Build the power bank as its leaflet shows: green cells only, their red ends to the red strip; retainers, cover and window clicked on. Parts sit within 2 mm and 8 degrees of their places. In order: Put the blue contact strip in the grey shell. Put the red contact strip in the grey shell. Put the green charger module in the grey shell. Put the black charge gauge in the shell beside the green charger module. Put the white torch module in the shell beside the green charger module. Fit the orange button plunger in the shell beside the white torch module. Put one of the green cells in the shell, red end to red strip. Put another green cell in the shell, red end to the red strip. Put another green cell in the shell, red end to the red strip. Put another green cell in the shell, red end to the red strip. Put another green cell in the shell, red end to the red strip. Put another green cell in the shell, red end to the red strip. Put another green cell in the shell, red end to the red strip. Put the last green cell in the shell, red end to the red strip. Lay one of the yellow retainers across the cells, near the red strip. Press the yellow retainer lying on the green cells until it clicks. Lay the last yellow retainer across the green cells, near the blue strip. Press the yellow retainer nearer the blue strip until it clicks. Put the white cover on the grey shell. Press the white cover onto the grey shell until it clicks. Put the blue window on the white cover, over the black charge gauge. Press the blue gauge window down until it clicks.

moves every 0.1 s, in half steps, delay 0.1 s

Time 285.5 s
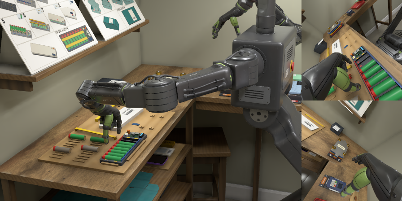C521 R586617754501600500410500544096t515488623i521606624m504606625r487607622l472604602e662620758 L461672618501600500466500406049t515497624i515409626m506457574r490460566l478461560e505611549

L478498513500410503500
L479498514500418503500
L480500513502426501500
L482498511502430501500
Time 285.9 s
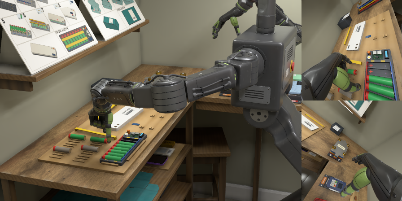C521 R586617754501600500410500544096t515488623i521606624m504606625r487607622l472604602e662620758 L456672621500600500532500405049t515497624i515409626m506457574r490460566l478461560e510609542

L483498510500430500500
Re500500500 L482498511499428502500e490506513
Re500500500 L480500510499426502500e484518521
L481498508502438501500
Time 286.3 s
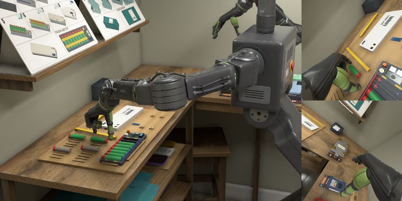C521 R586617754501600500410500544096t515488623i521606624m504606625r487607622l472604602e662620758 L452672623500600500574500433049t515497624i515409626m506457574r490460566l478461560e509608543

L484496505502454501500
L490498503499474502500
hold
hold
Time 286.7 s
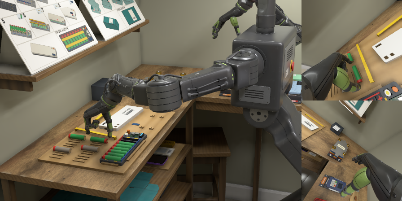C521 R586617754501600500410500544096t515488623i521606624m504606625r487607622l472604602e662620758 L449671625499600500593501463049t515497624i515409626m506457574r490460566l478461560e506610547

L501498498
hold
L501506498
L501516498
L501520498
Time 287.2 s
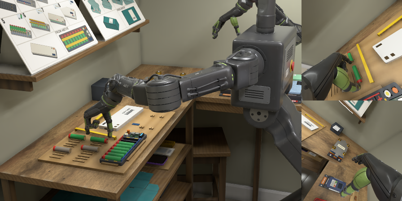C521 R586617754501600500410500544096t515488623i521606624m504606625r487607622l472604602e662620758 L449672625499600500593501463049t515497624i515409626m506457574r490460566l478461560e506610547

L500520500t500497500i500502500
L500514500t500495500i500503500
Li500503500
Lt500496500i500503500
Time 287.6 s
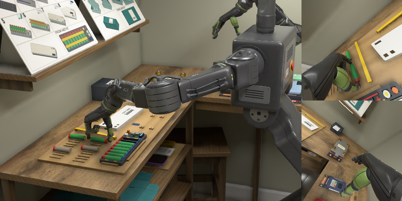C521 R586617754501600500410500544096t515488623i521606624m504606625r487607622l472604602e662620758 L449676625499600500593501463045t515494624i515411626m506457574r490460566l478461560e506612548

Lt500496500i500503500
Lt500496500i500503500
Lt500499500i500500499
Lt500495500i500505500m501500499r500500499l501500499
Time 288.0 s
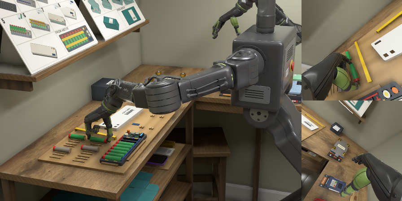C521 R586617754501600500410500544096t515488623i521606624m504606625r487607622l472604602e662620758 L449676625499600500593501463041t515491624i515413626m506457574r490460566l478461560e506612548

Lt501490500i501511500m501500497r500500497l501500497
Lt501488499i501513500
L501496498t501486499i501513499m500500497r500500497l501500497
L504484498501510498500m500500497r500500497
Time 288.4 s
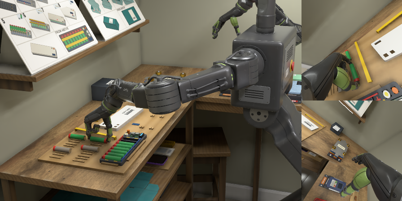C521 R586617754501600500410500544096t515488623i521606624m504606625r487607622l472604602e662620758 L449676625499600500593501463039t515490624i516415626m507457572r490460564l479461557e506612548

L507468498501526498500m500500497r500500497l500500498
L514466495498546499500m500500497r500500497l500500498
Re500500500 L522476494498564499500e517482478
L522486494500574497500m500500497r500499497l500499498
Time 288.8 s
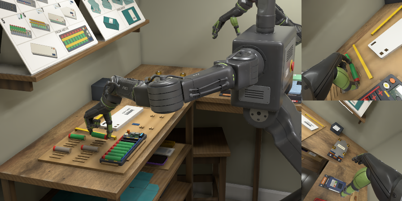C521 R586617754501600500410500544096t515488623i521606624m504606625r487607622l472604602e662620758 L450671624500600500584500446039t515490624i516415625m507456568r490460560l479461555e508610545

L520492493500576497500
L522496494498578499500m500500497l500499498
L525498494498582499500
L526498495498588499500m500499498r499499499l500499499e484502518
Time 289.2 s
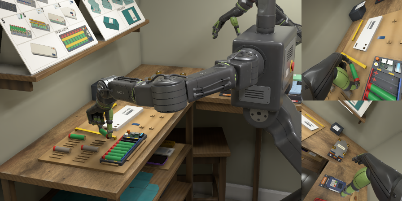C521 R586617754501600500410500544096t515488623i521606624m504606625r487607622l472604602e662620758 L455670623500600498544498410039t515490624i516415625m507456565r490459557l479460552e510609542

L528498493498592499500e478502529
L529498492498596499500e470504540
L530498493497600500500m500499500r500498499
L530498493499600502500
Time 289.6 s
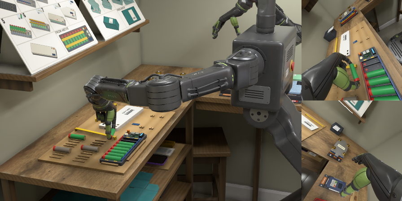C521 R586617754501600500410500544096t515488623i521606624m504606625r487607622l472604602e662620758 L461670621499600496479496402040t515490624i516415625m507455563r490458557l478459551e505610548

L530500490497600500500
L530500490496600502500e470496553
L530498490498600503500
L530496490498600503500
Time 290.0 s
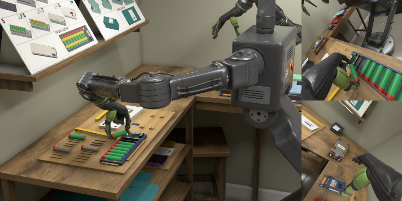C521 R585617754501600500410500544096t515488623i521606624m504606625r487607622l472604602e662620758 L467670620495600497418494443040t515490624i516415625m507455563r490457556l478459551e499611558

L530498490499598502500
L527500491500594503500e488494529
L523500493500576503500e494488515
L516500492499552502500
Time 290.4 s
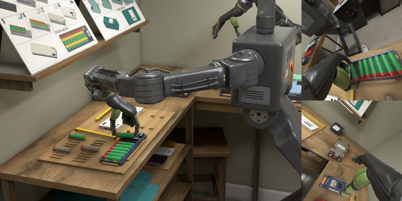C521 R586617754501600500410500544096t515488623i521606624m504606625r487607622l472604602e662620758 L473669618492600502401492511040t515490624i516415625m507455563r490457556l478459551e496610565

L509500494499528502500
L504496498500510500500
hold
hold
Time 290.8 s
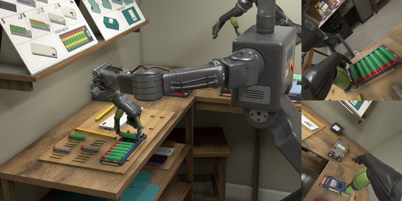C521 R586617754501600500410500544096t515488623i521606624m504606625r487607622l472604602e662620758 L476669617491600503407491536040t515490624i516415625m507455563r490457556l478459551e496609566

L500500500
L500504500
L500506500
L500508500500500503500
